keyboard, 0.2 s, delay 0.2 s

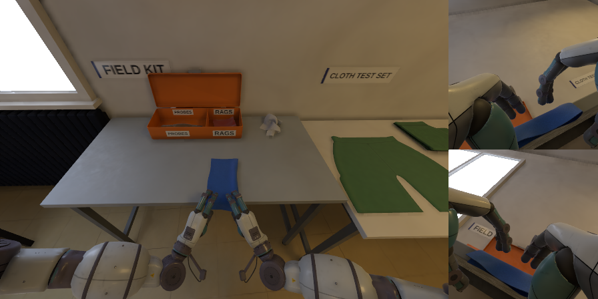R 35 640 307, -40 38 83, -18 -93 33, 83, tips 21 6 153, 30 109 154, 6 109 155. L -53 637 310, 39 36 85, -14 93 -33, 82, tips 21 -7 153, 30 -109 155, 6 -110 155. Base. Head 0 45. Camera 1448, 0 71 71, 100 0 0

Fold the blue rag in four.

R> w5 i1 x4 thumb 0 -1 0 L> a1 w4 i1 x6 thumb 0 -1 0 index 0 2 0 middle 0 4 0
